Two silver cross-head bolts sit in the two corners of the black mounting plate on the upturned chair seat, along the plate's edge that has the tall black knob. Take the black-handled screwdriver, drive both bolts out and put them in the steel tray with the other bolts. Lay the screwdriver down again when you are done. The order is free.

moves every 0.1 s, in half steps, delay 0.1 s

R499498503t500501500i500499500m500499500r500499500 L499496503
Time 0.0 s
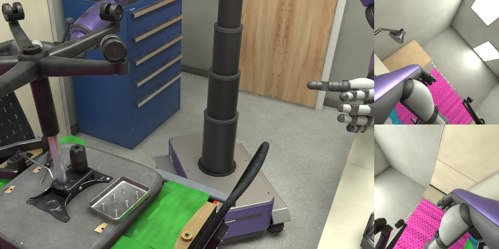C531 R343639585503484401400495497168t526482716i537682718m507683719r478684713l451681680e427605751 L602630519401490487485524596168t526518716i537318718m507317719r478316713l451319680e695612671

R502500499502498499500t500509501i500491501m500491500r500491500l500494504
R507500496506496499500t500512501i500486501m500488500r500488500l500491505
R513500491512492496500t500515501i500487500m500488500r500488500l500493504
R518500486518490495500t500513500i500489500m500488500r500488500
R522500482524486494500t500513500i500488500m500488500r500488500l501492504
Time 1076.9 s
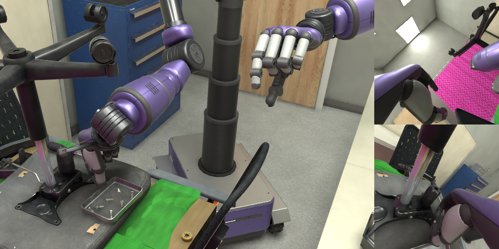C531 R425713518497600505457494590007t529558695i535606698m506576630r483570615l462568604e494635593 L550618496469567432553571546045t527467718i527369720m511424630r483430616l463432604e696570619

hold
Rm499500500
hold
Rt501499501
hold
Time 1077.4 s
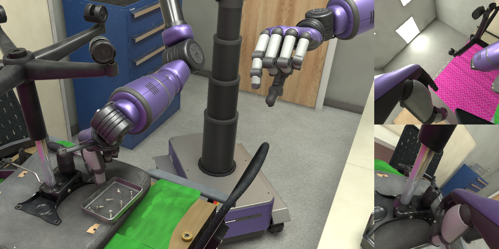C531 R425713518497600505457494590007t529558695i536606698m505576630r483570615l462568604e494635593 L550618496469567432553571546045t527467718i527369720m511424630r483430616l463432604e696570619

hold
Ri499500500
R499504503
hold
hold
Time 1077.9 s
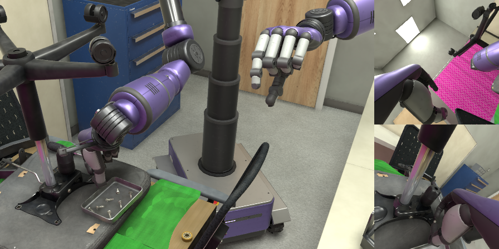C531 R425713518497600505457494590008t529557696i535606698m505576630r483570615l462568604e494636593 L550618496469567432553571546045t527467718i527369720m511424630r483430616l463432604e696570619

hold
Rt500500499
hold
Ri500500501
hold
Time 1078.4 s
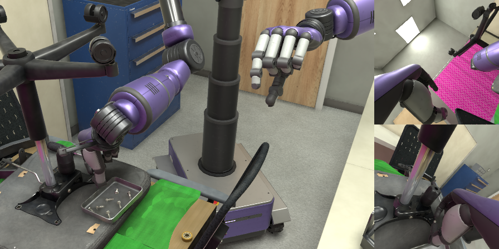C531 R425713518497600505457494590007t529558695i535606698m505576630r483570615l462568604e494636593 L550618496469567432553571546045t527467718i527369720m511424630r483430616l463432604e696570619

Ri501500500
hold
Rt501500501
hold
Ri499500500
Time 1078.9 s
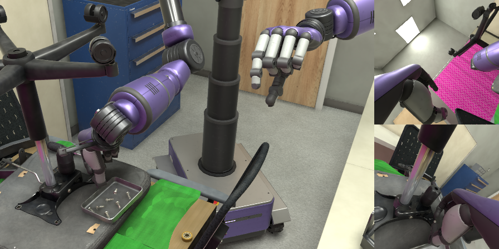C531 R425713518497600505457494590007t529558696i536606698m505576630r483570615l462568604e494636593 L550618496469567432553571546045t527467718i527369720m511424630r483430616l463432604e696570619

hold
hold
hold
hold
hold
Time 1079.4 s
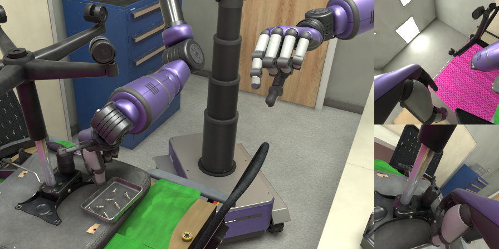C531 R425713518497600505457494590007t529558696i535607698m505576630r483570615l462568604e494636593 L550618496469567432553571546045t527467718i527369720m511424630r483430616l463432604e696570619

hold
hold
hold
Rt501500499
hold
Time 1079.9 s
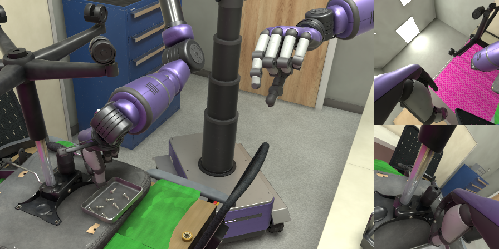C531 R425713518497600505457494590007t529558696i535607698m505576630r483570615l462568604e494636593 L550618496469567432553571546045t527467718i527369720m511424630r483430616l463432604e696570619

hold
hold
hold
Rt500500501
hold
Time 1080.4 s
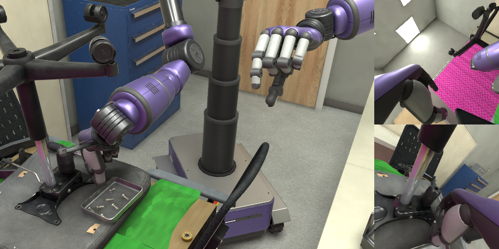C531 R425713518497600505457494590007t529558695i535607698m505576630r483570615l462568604e494636593 L550618496469567432553571546045t527467718i527369720m511424630r483430616l463432604e696570619

hold
hold
hold
hold
hold
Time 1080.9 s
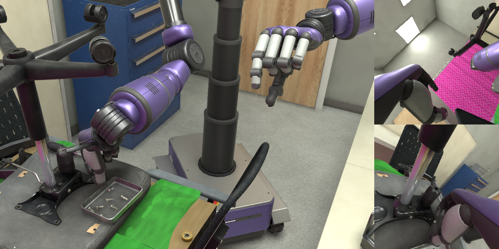C531 R425713518497600505457494590007t529558696i535607698m505576630r483570615l462568604e494636593 L550618496469567432553571546045t527467718i527369720m511424630r483430616l463432604e696570619

hold
hold
hold
hold
hold
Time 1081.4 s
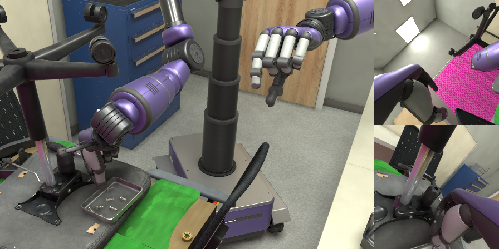C531 R425713518497600505457494590007t529558696i535607698m505576630r483570615l462568604e494636593 L550618496469567432553571546045t527467718i527369720m511424630r483430616l463432604e696570619

hold
hold
hold
hold
hold
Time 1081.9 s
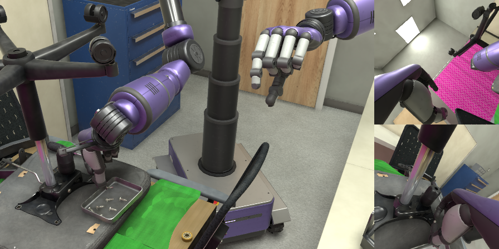C531 R425713518497600505457494590007t529558696i535607698m505576630r483570615l462568604e494636593 L550618496469567432553571546045t527467718i527369720m511424630r483430616l463432604e696570619

hold
hold
Rt501500499
hold
hold
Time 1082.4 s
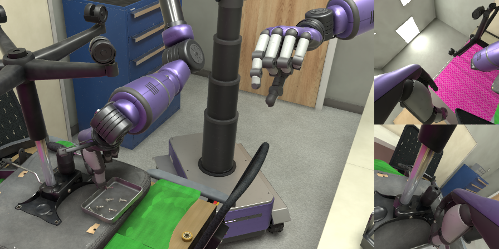C531 R425713518497600505457494590007t529558695i535607698m505576630r483570615l462568604e494636593 L550618496469567432553571546045t527467718i527369720m511424630r483430616l463432604e696570619

Rt501499500
Ri501500500
hold
hold
Rt500500501i499500500
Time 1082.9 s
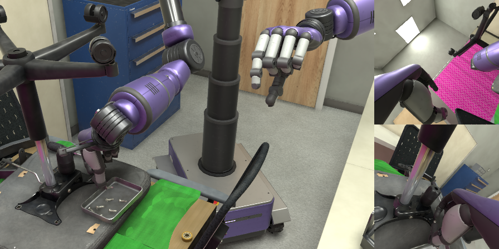C531 R425713518497600505457494590008t529558695i536607698m505576630r483570615l462568604e494636593 L550618496469567432553571546045t527467718i527369720m511424630r483430616l463432604e696570619

hold
hold
hold
hold
hold
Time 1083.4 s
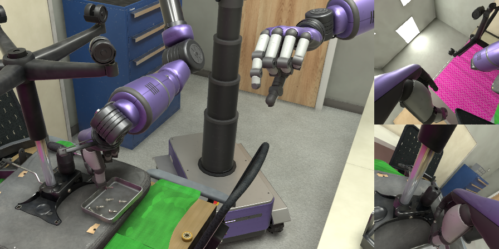C531 R425713518497600505457494590007t529558696i536607698m505576630r483570615l462568604e494636593 L550618496469567432553571546045t527467718i527369720m511424630r483430616l463432604e696570619

hold
hold
hold
hold
Rt501500500
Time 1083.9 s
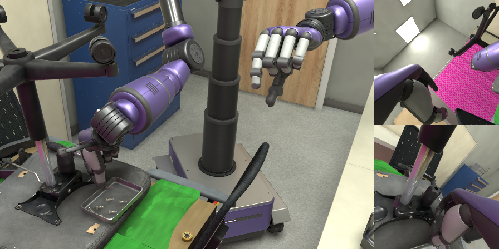C531 R425713518497600505457494590007t529558696i536607698m505576630r483570615l462568604e494636593 L550618496469567432553571546045t527467718i527369720m511424630r483430616l463432604e696570619

hold
hold
hold
hold
hold
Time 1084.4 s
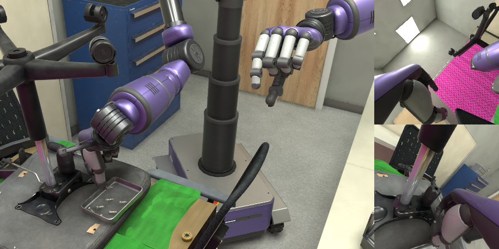C531 R425713518497600505457494590007t529558696i536607698m505576630r483570615l462568604e494636593 L550618496469567432553571546045t527467718i527369720m511424630r483430616l463432604e696570619

hold
hold
hold
hold
hold
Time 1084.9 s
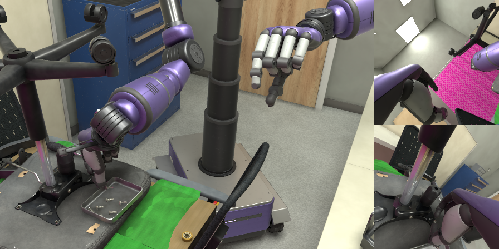C531 R425713518497600505457494590007t529558696i536607698m505576630r483570615l462568604e494636593 L550618496469567432553571546045t527467718i527369720m511424630r483430616l463432604e696570619

hold
hold
hold
R499504503496500497500
R498502505493500495500e487502498
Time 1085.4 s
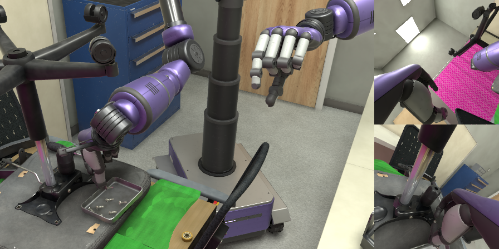C531 R425713518497600505457495590007t529558696i536607698m505576630r483570615l462568604e494636593 L550618496469567432553571546045t527467718i527369720m511424630r483430616l463432604e696570619

R498502505491500496500e483508502
R497500504492500498500
Rt499500500e485498490
hold
hold
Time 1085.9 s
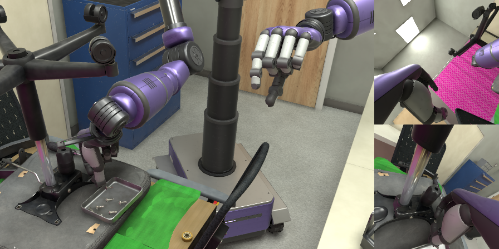C531 R425714518501600497457503590007t530558696i536607698m505576630r483570615l462568604e493639597 L550618496469567432553571546045t527467718i527369720m511424630r483430616l463432604e696570619

hold
Rt500504500i500496500m501500500
Rt500505500
Ri500495500
Rt500503500i500495500
